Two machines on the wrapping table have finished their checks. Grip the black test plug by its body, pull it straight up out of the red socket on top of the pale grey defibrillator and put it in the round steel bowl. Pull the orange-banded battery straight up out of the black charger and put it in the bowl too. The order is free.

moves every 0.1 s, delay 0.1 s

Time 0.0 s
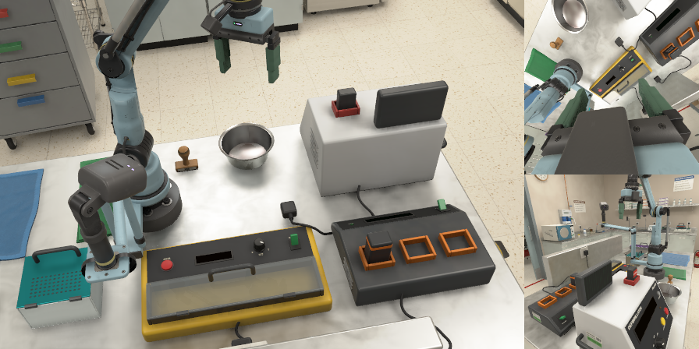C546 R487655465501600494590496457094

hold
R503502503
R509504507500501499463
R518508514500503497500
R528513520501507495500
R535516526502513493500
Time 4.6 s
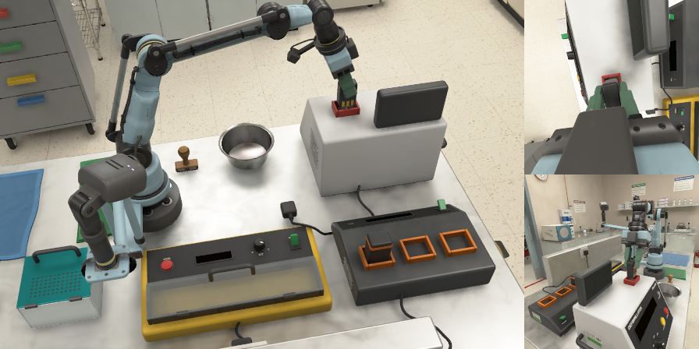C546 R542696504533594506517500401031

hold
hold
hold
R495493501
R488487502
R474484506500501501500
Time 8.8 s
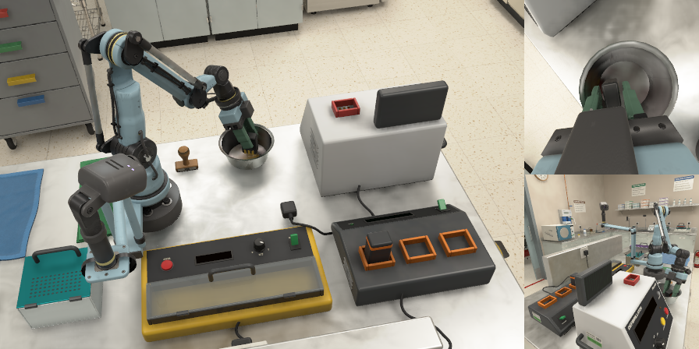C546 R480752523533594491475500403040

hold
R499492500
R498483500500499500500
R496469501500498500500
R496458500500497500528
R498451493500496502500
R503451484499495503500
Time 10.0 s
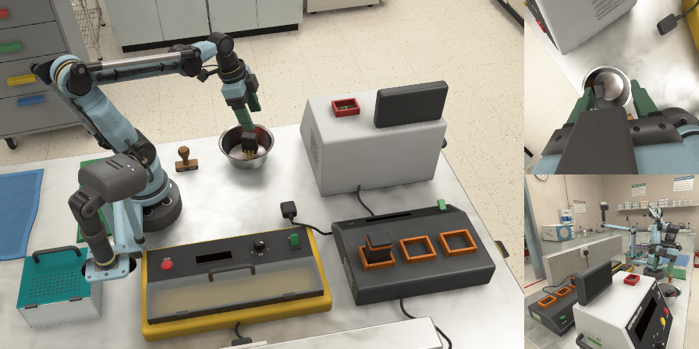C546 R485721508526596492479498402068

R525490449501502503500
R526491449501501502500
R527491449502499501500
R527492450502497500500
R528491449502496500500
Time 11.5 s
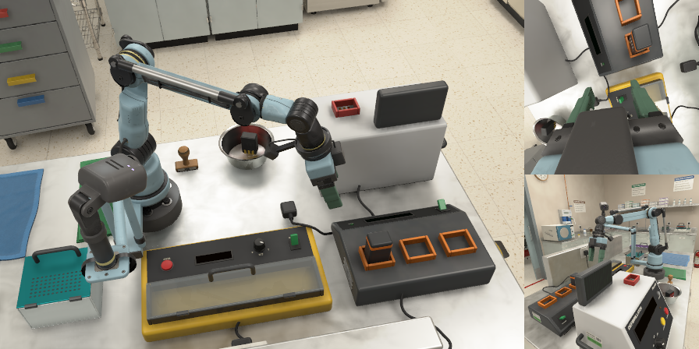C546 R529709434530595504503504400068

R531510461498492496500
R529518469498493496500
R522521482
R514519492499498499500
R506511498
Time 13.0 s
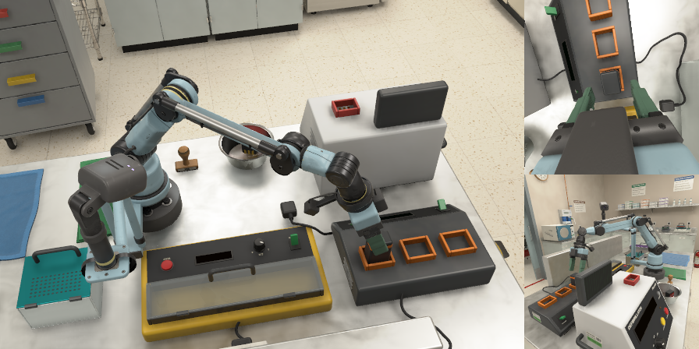C546 R547724417535593506516500401068

R508519501500499500460
R505513501500499500460
R502507501
hold
R500500500500500500460
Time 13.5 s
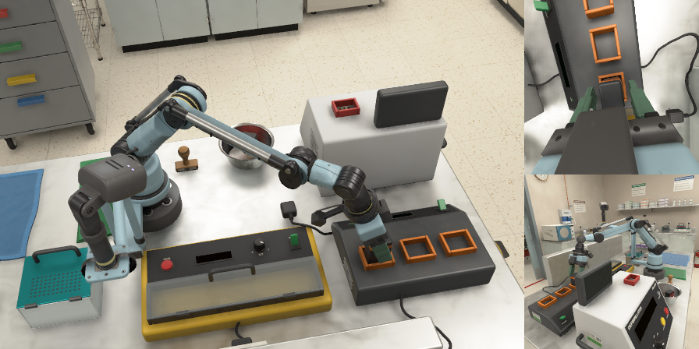C546 R551732417535593506517500401046

R500500500500500500460
hold
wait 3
R500496500
R500490500
R500484500
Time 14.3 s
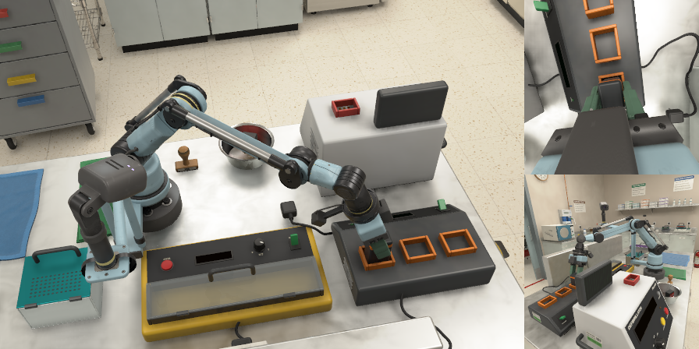C546 R551731417535593506517500401041

R500481500
R500482500
R500486500
R500492500
hold
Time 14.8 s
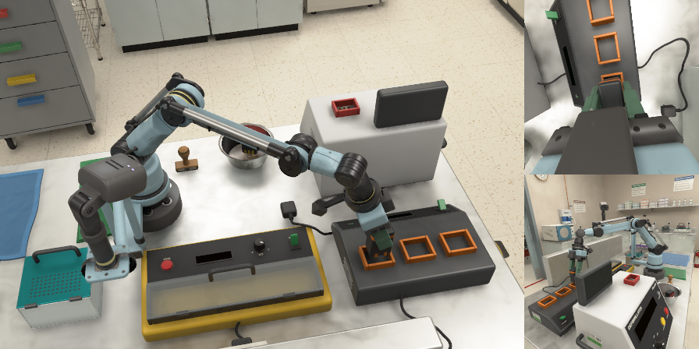C546 R551724417535593506517500401041

hold
hold
R496493502
R491486507
R482481519500497500500
R475482531500495500500
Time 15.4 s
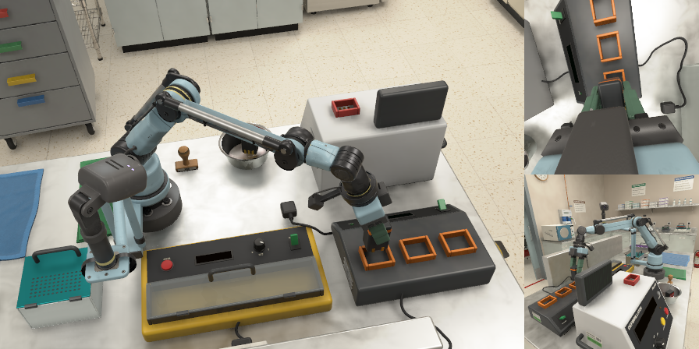C546 R548720419535593506517500401041

R468487541500493500500
R465493545500491500500
R463497548501489501500
R464499549501488501500
R464499549500487501500
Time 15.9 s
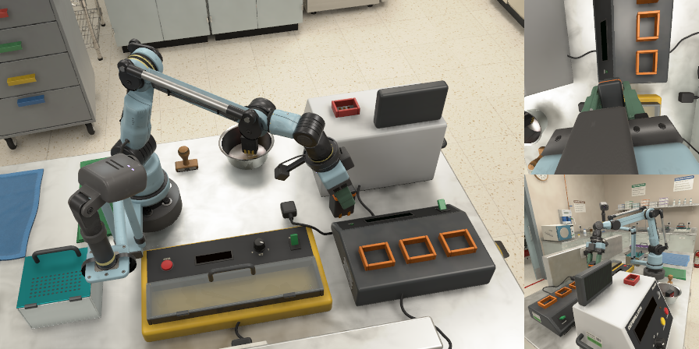C546 R531715440534593511531500405041

R464499549500486500500
R463499549500485500500
R463500549501485500500
R463501548500484501500
R464501548500482501500
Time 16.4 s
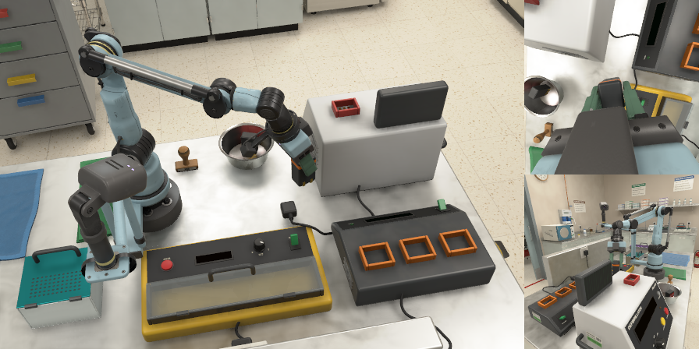C546 R510716467530594520556500417041

R463501549500481500500
R463501548501480500500
R463502549501479500500
R463502549501478500500
R463504549501477500500
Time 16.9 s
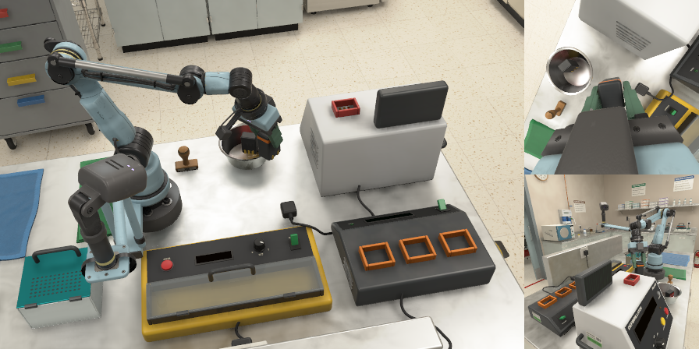C546 R492717489522593528579499439041

R464507547500476501500
R469516543500477501500
R476524536501481500500
R486525524501487500500
R494520513500493500500
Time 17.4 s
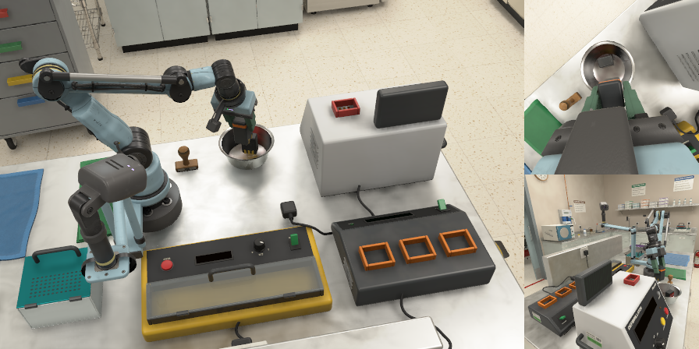C546 R476725509510593534596500471041

R499511505
hold
hold
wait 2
R501505501501501500500
R501512502
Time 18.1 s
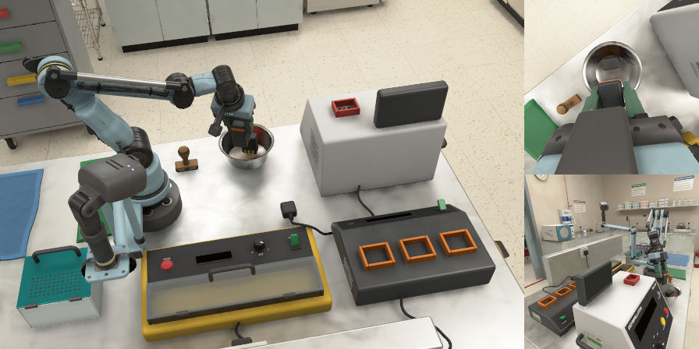C546 R476730512509593534597500474041

R501520503500502500500
R501526505
R502530506500500500500
R502531506500499500500
R501525504500498500500
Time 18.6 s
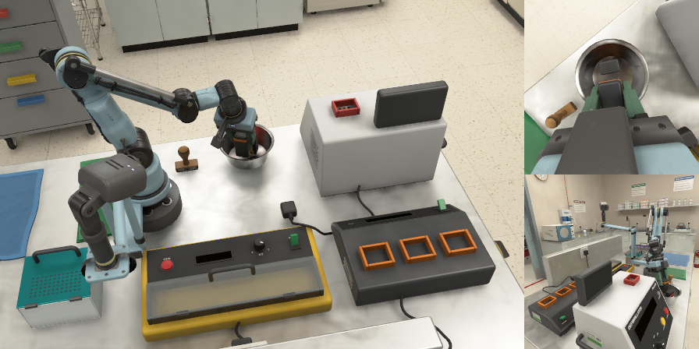C546 R476742514510593535596500473041

R501519503
R501512502
R501508501500500500510
R500503500500500500509
hold
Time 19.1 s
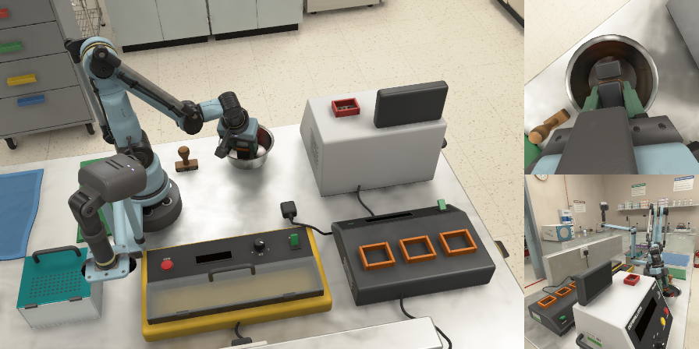C546 R477750515509593535597500475041

hold
hold
hold
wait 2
R500494499
R499486498500500500540
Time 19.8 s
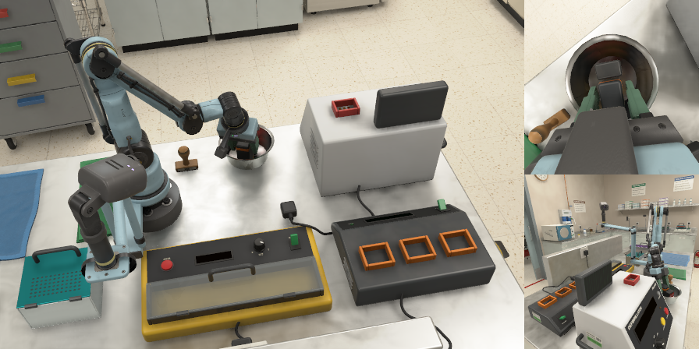C546 R477750515509593535597500475050

R498475496500501500540
R498465494500501500540
R498457491500500500540
R497453489500499500540
R496456488500499500540
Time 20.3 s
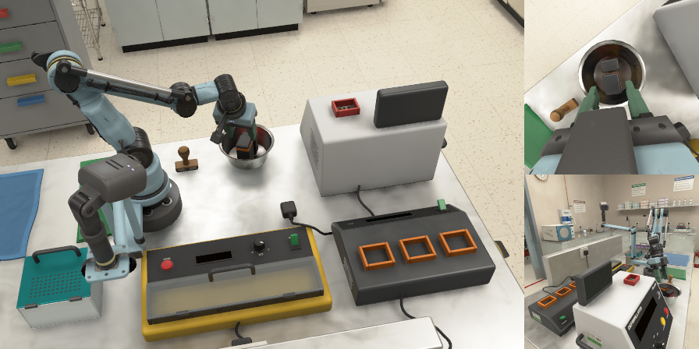C546 R476733512509593534597500474050

R496461489500499500540
R497470491500500500537
R499480494
R500490497
hold
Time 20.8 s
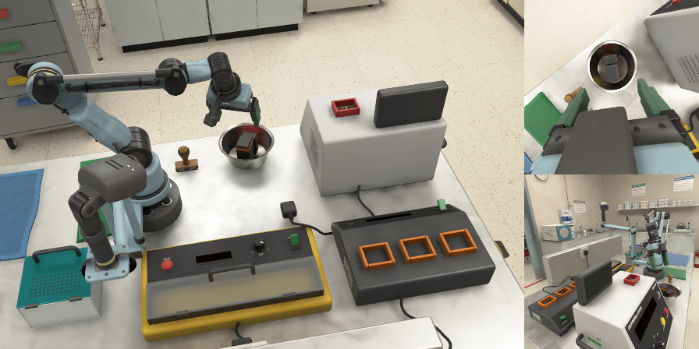C546 R475718507509593534597500475090

hold
hold
hold
hold
hold
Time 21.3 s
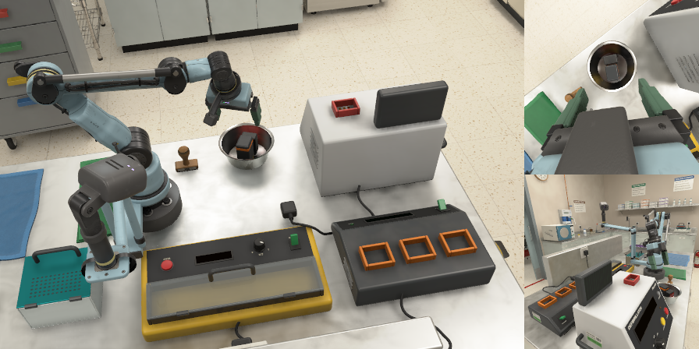C546 R475717507509593534597500475094

hold
hold
hold
hold
hold
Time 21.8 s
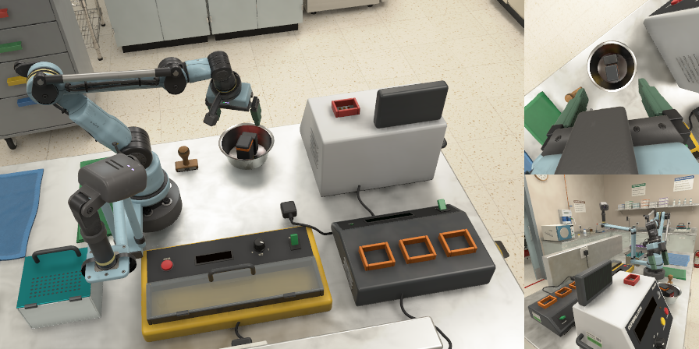C546 R475717507509593534597500475094

done
